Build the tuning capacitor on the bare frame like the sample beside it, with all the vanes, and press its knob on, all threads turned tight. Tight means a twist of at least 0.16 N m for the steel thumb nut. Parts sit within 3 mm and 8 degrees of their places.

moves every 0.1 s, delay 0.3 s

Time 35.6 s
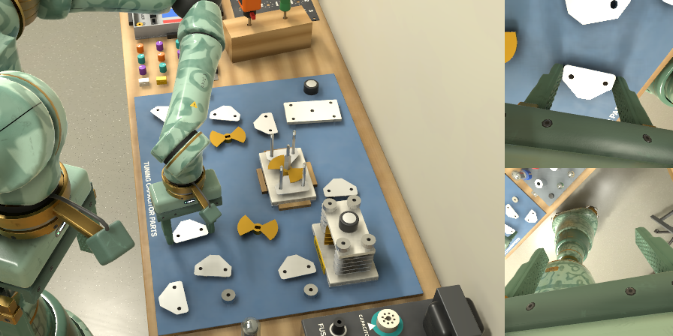C546 R450639338500600500470500405110e393601297 L467744439501600500406501466061e469666507

L500492500500500500490
L501482501
L508467504500501500500
L519455508500502500500
L535453514500504500500
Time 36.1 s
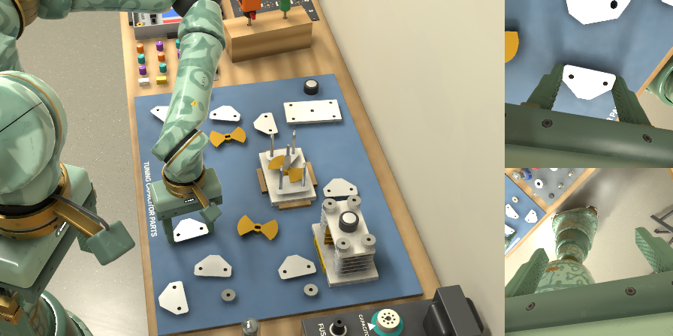C546 R450639338500600500470500405110e393602297 L467742439501600500406501466061e470665508

L548459519500505500500
L555473522500505500500
L558487524501505500500
L557495523501506499500
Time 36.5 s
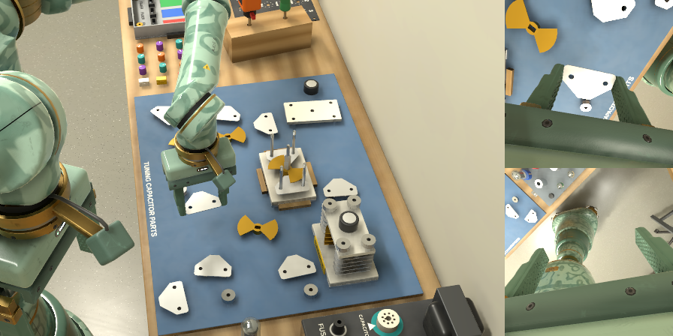C546 R450639338500600500470500405110e393601297 L473728442501600499405501469061e470654513

L553499521500505499500
L541500517500504499500
L527500511
L512500505
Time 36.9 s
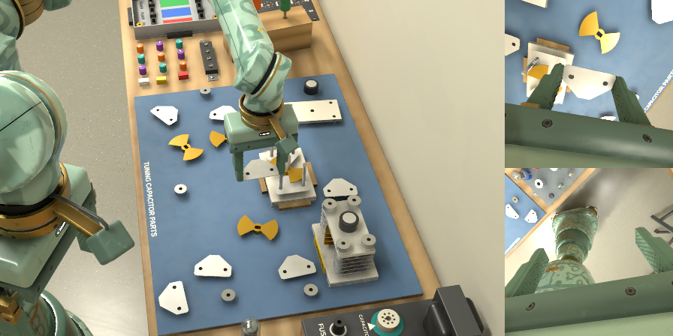C546 R450639339500600500470500405110e393602297 L500717452500600500402500478061e469649516

L503500502
hold
L499500500500501500500
hold
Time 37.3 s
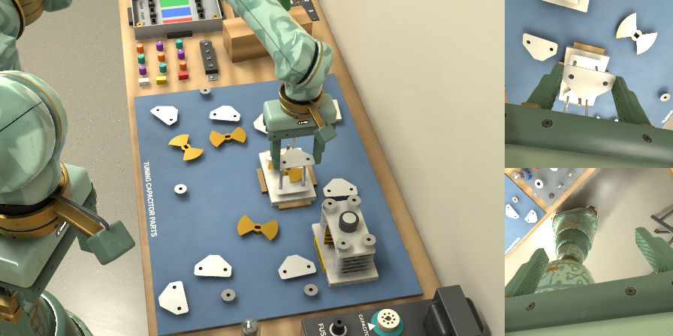C546 R450639339500600500470500405110e393602297 L513717458500600499402500481061e470650515

hold
L499501503
L498503507
L497506510
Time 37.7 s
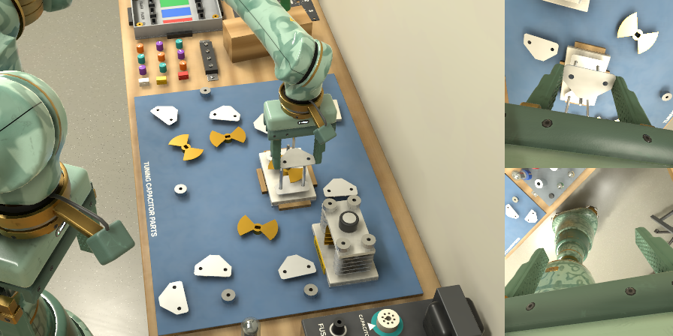C546 R450639339500600500470500405110e393601297 L513717458501600500402501482061e470650515

L497510510
L499510507
L500508503
L499506500
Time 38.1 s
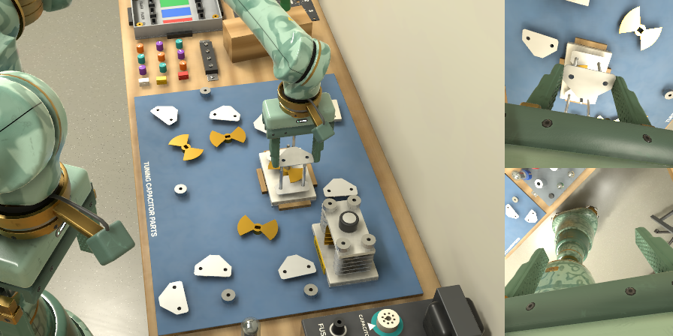C546 R450639339500600500470500405110e393601297 L513719460501600500402500482061e468651517

L499504500
hold
L500500500
hold
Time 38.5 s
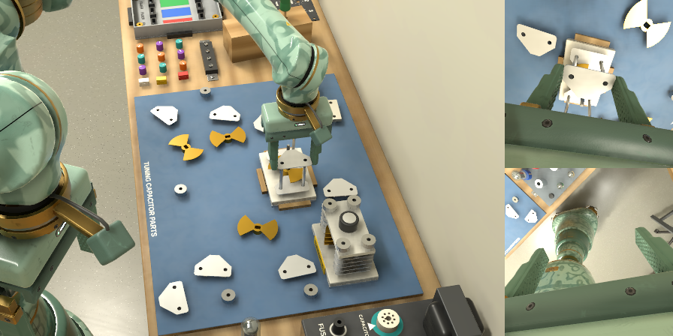C546 R450639338500600500470500405110e393602297 L512723462500600500402500482061e468652517

hold
L499503500
L499507500
L500513500
L500518500
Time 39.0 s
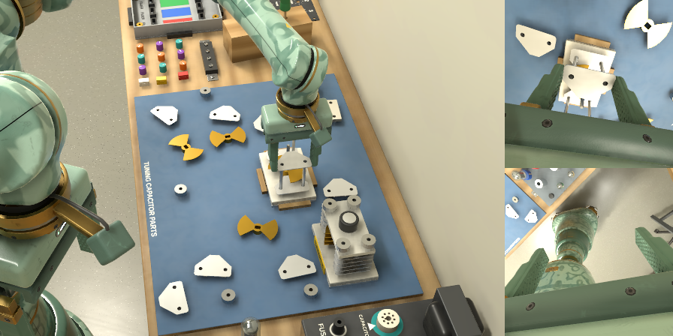C546 R450639338500600500470500405110e393601297 L512724462501600500402500482061e468653517

L500520500
L499520500
L499517500
L500512500
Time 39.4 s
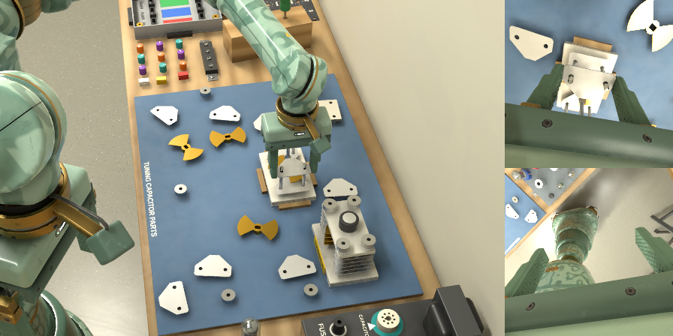C546 R450639339500600500470500405110e393602297 L513728462500600500402500482061e468655516

L500506500
hold
hold
L499500500500500500510
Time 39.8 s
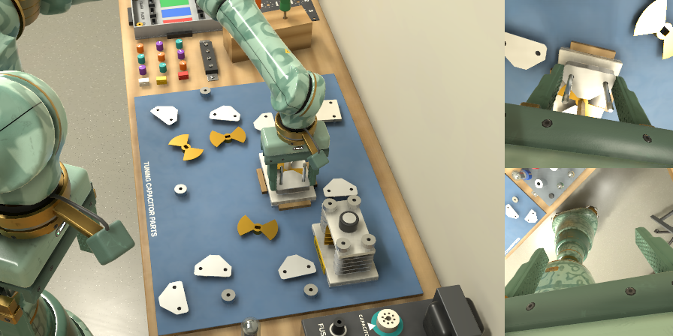C546 R450639339500600500470500405110e393601297 L513737462500600500402500482061e468659515

L499500500500500500509
L500500500
hold
L500495500
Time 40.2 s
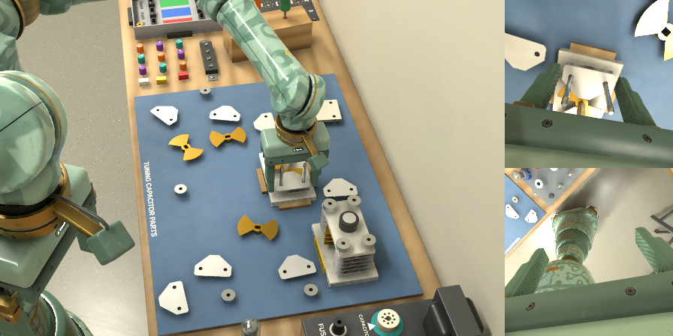C546 R450639339500600500470500405110e393601297 L512737462500600500402500482071e468659515

L500486500
L499474500
L498464500
L493466493500505500500
L485479483500513500500
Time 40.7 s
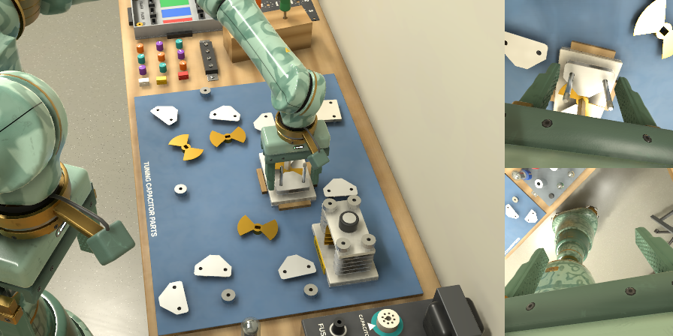C546 R450639339500600500470500405110e393602297 L513735462501600500402500482070e468658515

L475491471500522500500
L466497460500531500500
L460499454500535500500e512502478
L458500453501536500500
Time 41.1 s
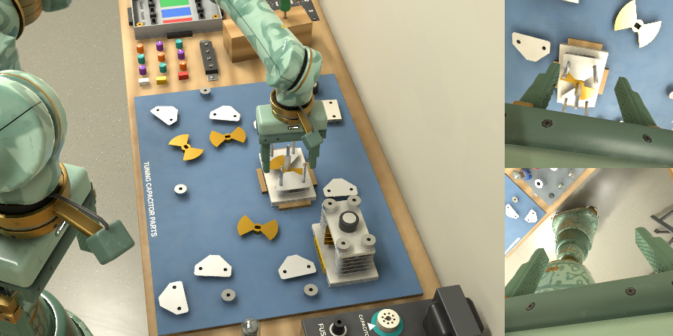C546 R450639339500600500470500405110e393601297 L509722459501600499400501491070e468653517

L459500452500536501503
L459500452500536501500
L459504453500536500500
L459513453500536500500
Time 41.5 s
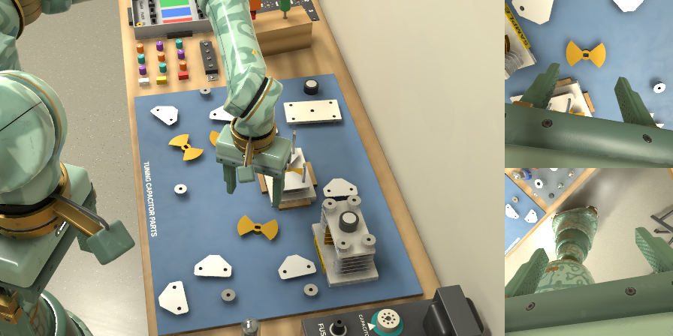C546 R450639339500600500470500405110e393601297 L493721439502600500409501542070e472654508

L461524456500533500500
L466533462499528501500
L476531473499520501500
L488520487499510500500
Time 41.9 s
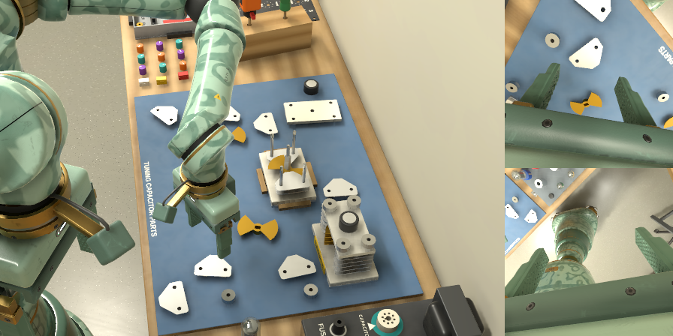C546 R450639339500600500470500405110e393601297 L475724418501600500445500584070e477659490

L496509496499503500500
L499503499499501500500
hold
hold
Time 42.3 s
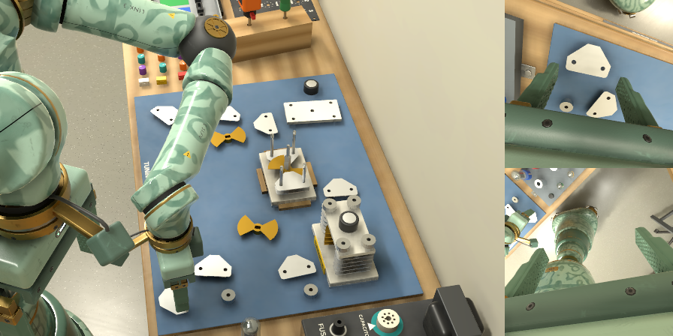C546 R450639338500600500470500405110e393601297 L464736406500600500474500597073e476669476

L500503501
L500507501500499500500
L501511501
L500514500
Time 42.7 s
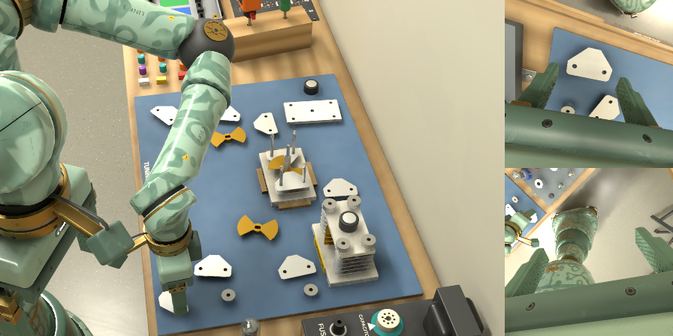C546 R450639338500600500470500405110e393601297 L464737406500600499475501597073e475670476

L500512500
L500508500
hold
L499501500500500500460
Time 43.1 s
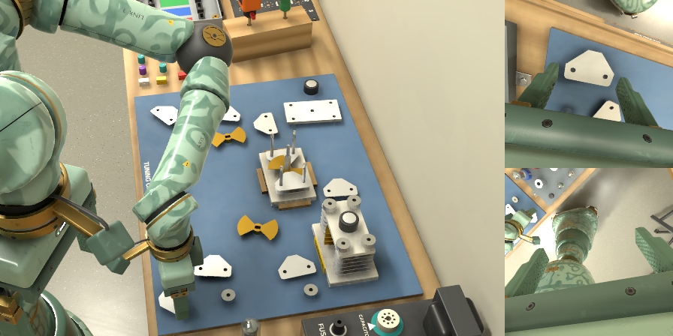C546 R450639338500600500470500405110e393601297 L464742406500600500474500597073e474673476

L500500500500500500460
L500499501500500499460
L500499501500500499490
L500498500500500500490
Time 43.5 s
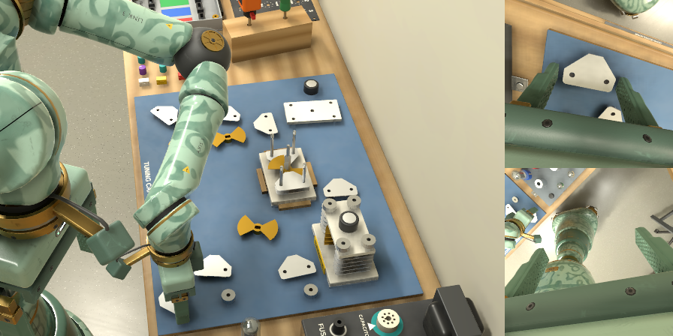C546 R450639338500600500470500405110e393601297 L464744406500600500474500597067e473674476

L500492500500500500490
L500482501500499500500
L504467508500495500500
L511455518500490500500
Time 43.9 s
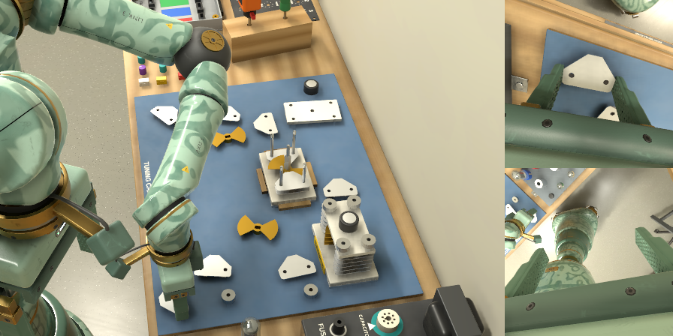C546 R450639338500600500470500405110e393601297 L464744406501600500474501597061e474674476

L519454533501482501500
L526460546501475501500
L531473552500471501500
L532487554500469501500
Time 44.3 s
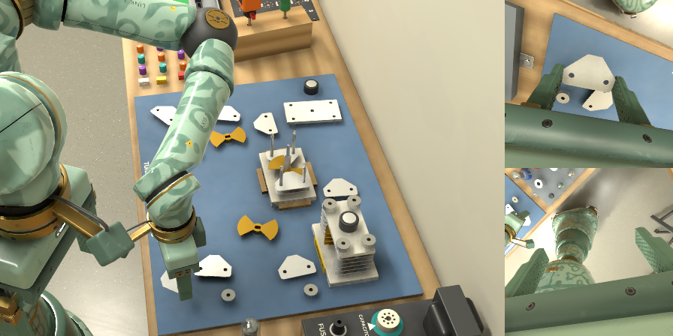C546 R450639338500600500470500405110e393601297 L466730410501600499467502594061e477665481

L532495555501469500500
L533498555501469500500
L533500554501469500500
L532500554501469500500
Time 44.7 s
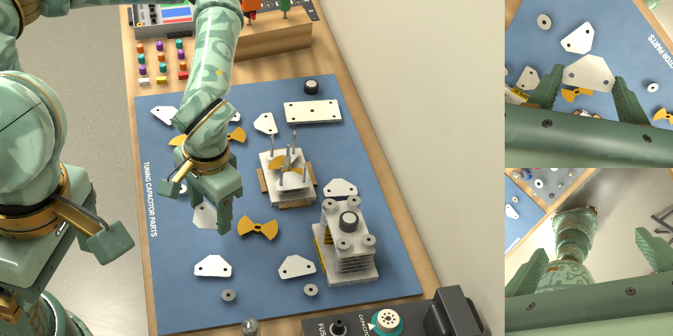C546 R450639339500600500470500405110e393601297 L477718428500600499436501576061e475653503

L532500554500469500500
L532500553500470499500
L529500549501472499500
L525500542501476500500
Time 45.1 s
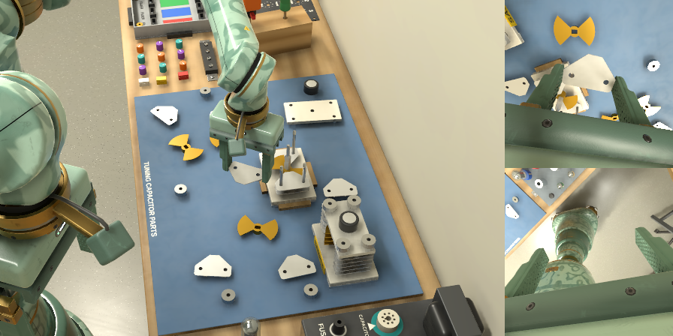C546 R450639339500600500470500405110e393601297 L494718455500600500405500532061e465650521

L517499529500484500500
L509499515500492500500
L504500506501497499500
L501500501501499499500
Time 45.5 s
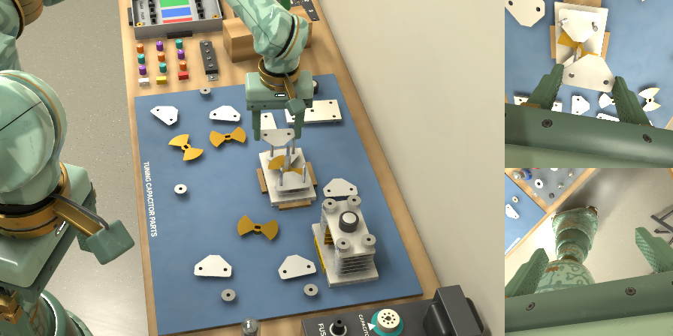C546 R450639339500600500470500405110e393601297 L505718475500600500400500494061e459648529

hold
hold
L499500502
L498502504
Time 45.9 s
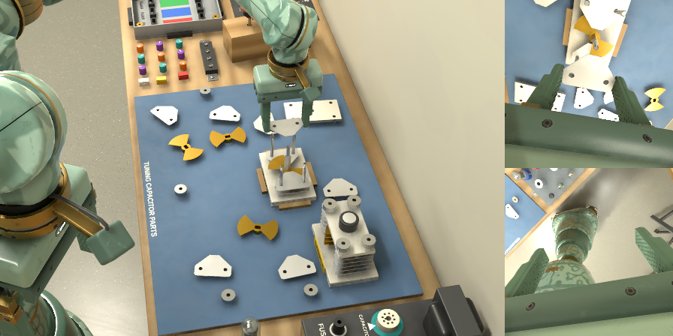C546 R450639339500600500470500405110e393601297 L509718481501600500402501482061e458648530

L498506505
L498510506
L498510504
L499508501
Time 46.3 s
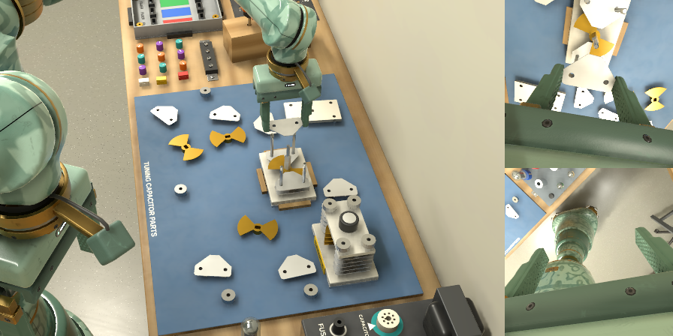C546 R450639339500600500470500405110e393601297 L509718482501600500402501482061e457648531

L500506500
L500504500
hold
L499500500
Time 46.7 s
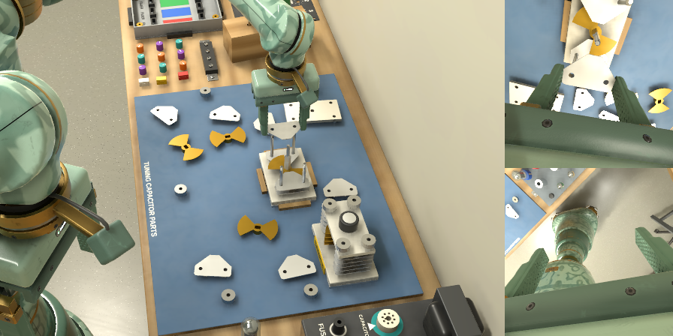C546 R450639339500600500470500405110e393601297 L509722483501600500402501482061e457650531

hold
hold
L500503500
L500507500
L499513500
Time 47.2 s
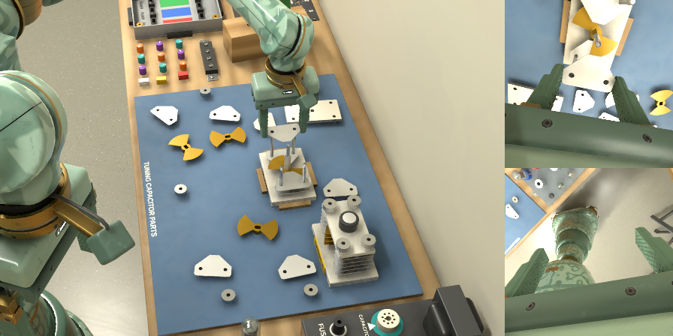C546 R450639339500600500470500405110e393601297 L509724484501600500402501482061e457650531

L499518500
L500520500
L500521500
L499517500
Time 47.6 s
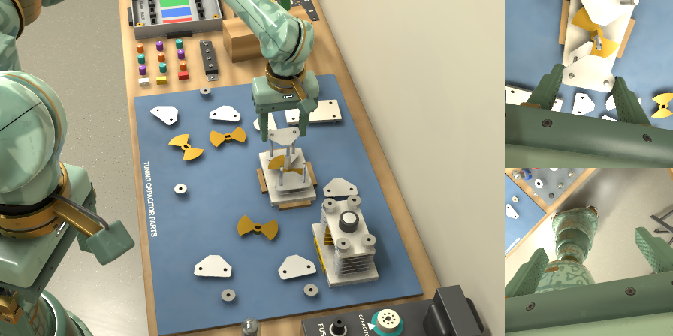C546 R450639339500600500470500405110e393601297 L509727484501600500402501482061e457651530

L499511500
L499506500
hold
hold
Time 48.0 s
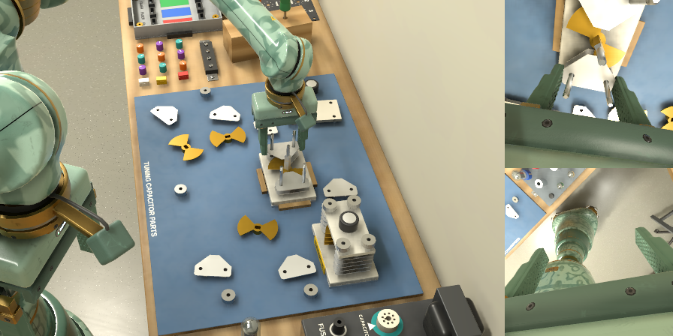C546 R450639339500600500470500405110e393601297 L509736484501600500402501482061e458655529

hold
L500500500500500500510
L500500500500500500509
hold
hold
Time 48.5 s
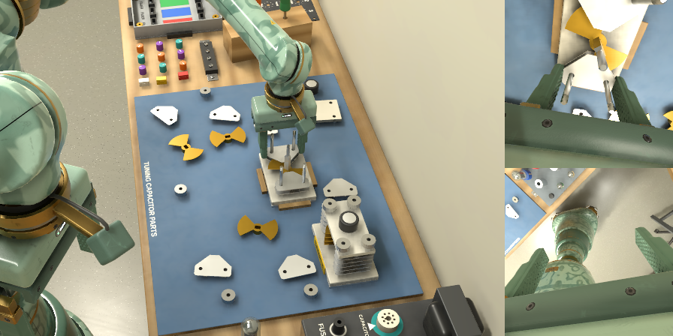C546 R450639339500600500470500405110e393601297 L509737484501600500402501482061e458655528

L500494500
L499485500
L499475500
L498464500
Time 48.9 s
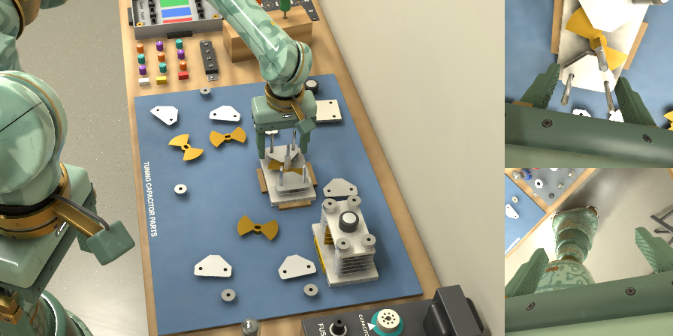C546 R450639339500600500470500405110e393601297 L509738484501600500402501482070e458655528

L491466502500497500500
L477479505500493501500
L462491507500490501500
L448497510500486500500
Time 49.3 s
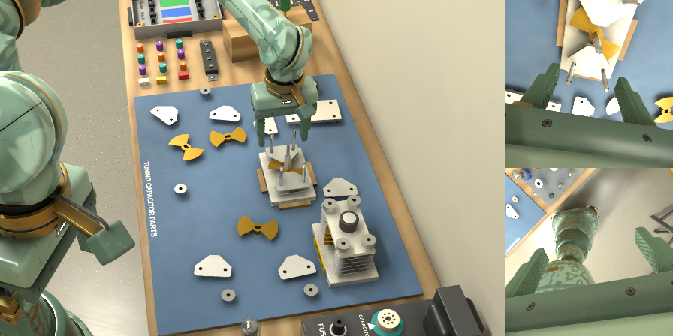C546 R450639339500600500470500405110e393601297 L508727483501600500402501482070e457651531

L439504512500483500461
L437512512499483501500
L440523511499484501500
L448533510500486501500
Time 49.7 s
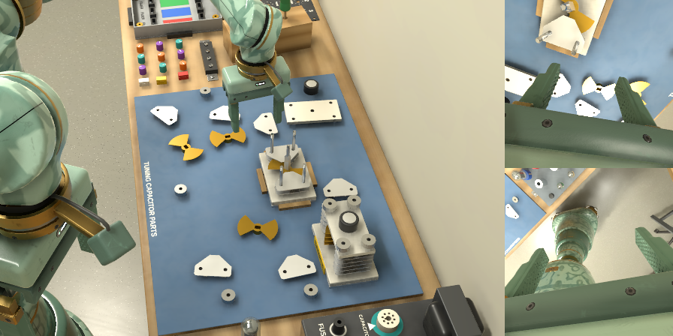C546 R450639339500600500470500405110e393601297 L493721487501600500406501467070e446647540

L462531507500489501500
L479521504500494501500
L491511502
hold
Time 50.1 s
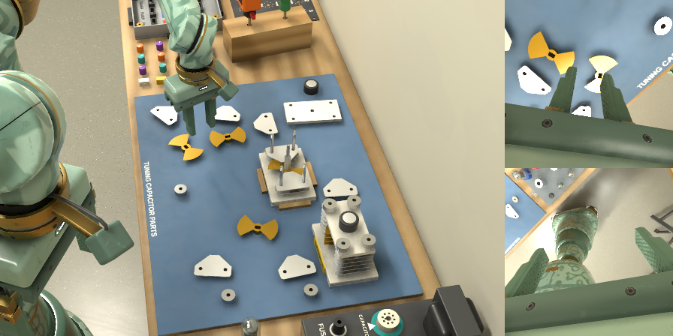C546 R450639339500600500470500405110e393601297 L470729491502600500415501448031e433644547

hold
hold
hold
hold
